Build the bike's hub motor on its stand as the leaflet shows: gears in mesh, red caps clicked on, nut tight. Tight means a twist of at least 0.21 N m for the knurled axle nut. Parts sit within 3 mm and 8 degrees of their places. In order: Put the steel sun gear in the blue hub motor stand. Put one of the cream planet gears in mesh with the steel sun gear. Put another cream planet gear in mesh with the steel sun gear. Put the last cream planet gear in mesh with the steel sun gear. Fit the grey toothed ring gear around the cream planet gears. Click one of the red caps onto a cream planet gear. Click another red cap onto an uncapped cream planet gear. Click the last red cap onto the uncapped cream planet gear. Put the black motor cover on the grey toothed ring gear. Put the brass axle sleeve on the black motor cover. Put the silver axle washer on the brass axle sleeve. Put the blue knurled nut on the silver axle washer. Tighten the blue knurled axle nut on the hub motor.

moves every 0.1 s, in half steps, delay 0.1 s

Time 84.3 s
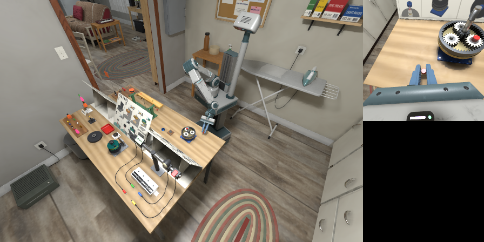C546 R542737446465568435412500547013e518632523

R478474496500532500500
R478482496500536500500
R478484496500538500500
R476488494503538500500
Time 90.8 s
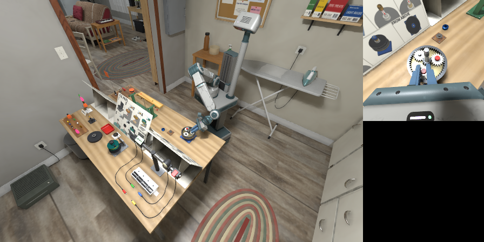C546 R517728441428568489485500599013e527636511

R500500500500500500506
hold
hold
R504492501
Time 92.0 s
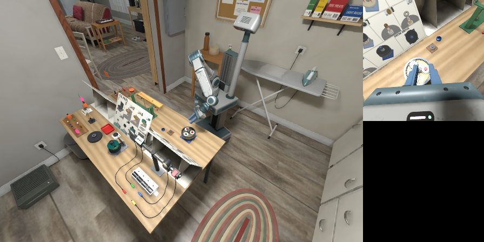C546 R512706451434574486477497597027e527619532

R428460571507484488500e499462606
R424474575507486488500e498474600
R423488577508486486500e495486592
R420496577508484486500e487496586
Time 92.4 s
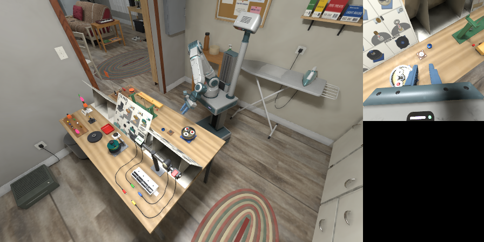C546 R497697466444581484466495594027e527611555

R420500577507484488500e479504582
R419502579507486488500e470514581
R419502579508486486500
R420502577508486486500
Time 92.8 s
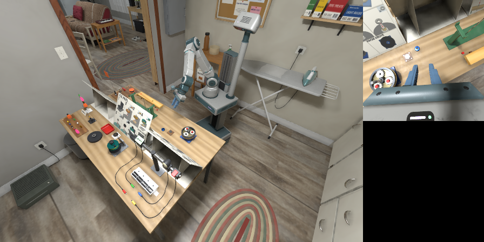C546 R480697483454587483455494589027e523612573

R422502578507484488500
R422508578507484488500
R423522577507486488500e454554563
R426542572508486486500
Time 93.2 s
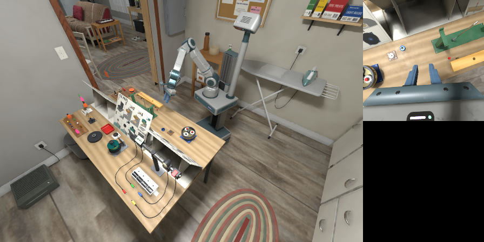C546 R463698500465592483444494583027e515619589

R434560565508484486500
R443576557507484488500
R451588550507486488500
R457592545507486488500
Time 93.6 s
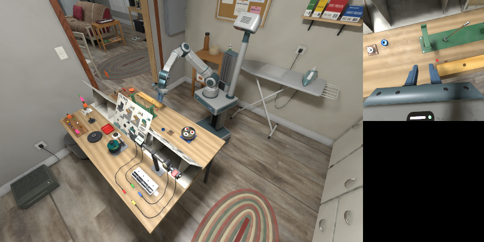C546 R449710514477596485434496575027e504633598

R460594542507486488500
R462586539506486489500
R471566531505490491500
R483542519504494495500e481538505
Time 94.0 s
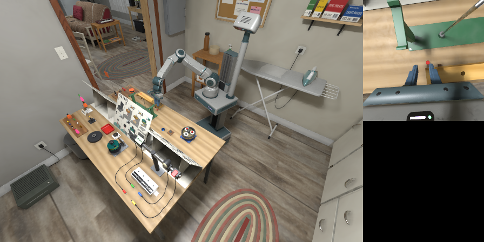C546 R440730524488598488427499568027e495647601

R491518508
hold
hold
hold
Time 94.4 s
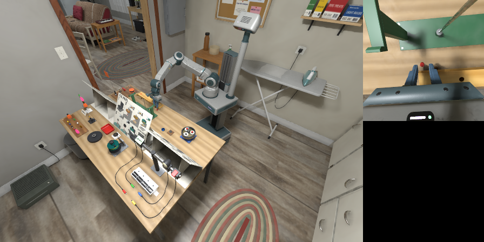C546 R438735526490599489425500566027e492652602

R504514495501500498500
R508526493
R505532494
R502530497
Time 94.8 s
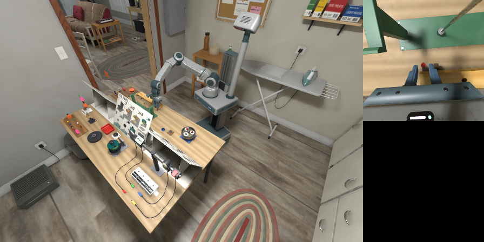C546 R438737526491599489425500566027e492653601

R500528500
R500524500
R500514500
hold
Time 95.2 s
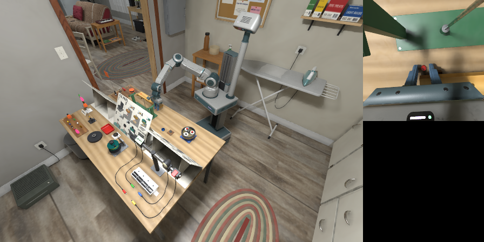C546 R439744525491599489425500566027e490656600

hold
R500500500500500500473
hold
hold
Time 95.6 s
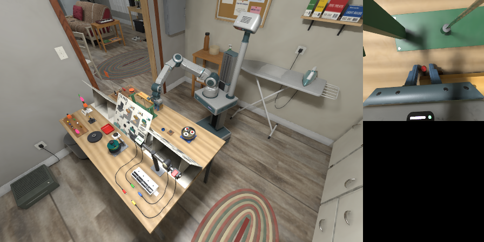C546 R439745525491599489425500566027e490656600

hold
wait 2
R500478500
R500456500
R502434497
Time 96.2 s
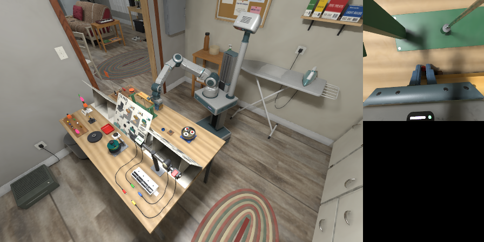C546 R439743525491599489425500566012e490655600

R509424489
R527432465
R545450441501500498500e507470468
R557468423e501476456
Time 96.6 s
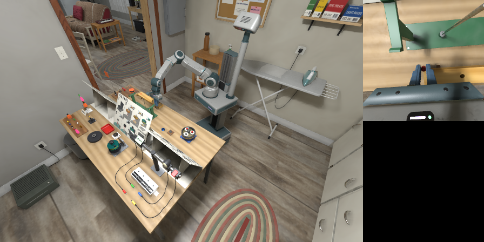C546 R440730523491599489425500566012e494647599

R564480418e501478450
R566484415e499480446
R566484415e500482442
R566484415e501484440
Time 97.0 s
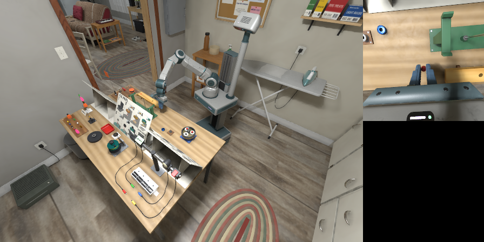C546 R453724507491599490425500566012e494642588

R565484416500502500500e502486436
R563484415
R563484415
R565484413
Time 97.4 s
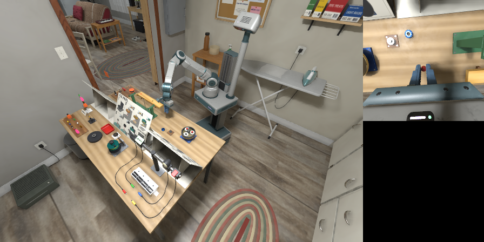C546 R468720486491599490425500567012e495639574

R566484415
R565484416
R565484416e511504427
R565484416
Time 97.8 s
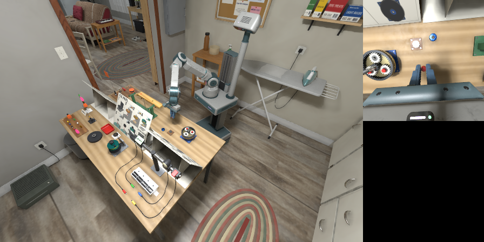C546 R482716468491599490426500567012e497637559

R565484416
R563484415
R564486418500502500500
R558498426
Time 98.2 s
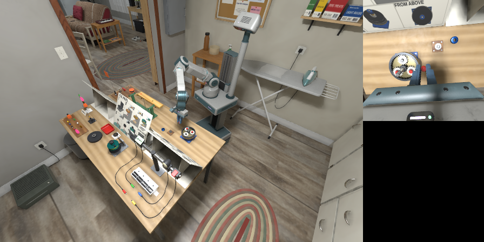C546 R494713452491599490425500567012e501638542

R547514440
R525528464498500499500
R510536487e492524484
R501524498
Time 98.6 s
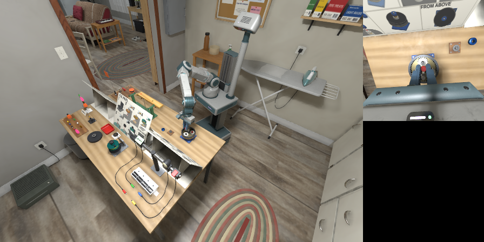C546 R505715436491599490426500567012e505642529

hold
hold
R499516502
R497532500
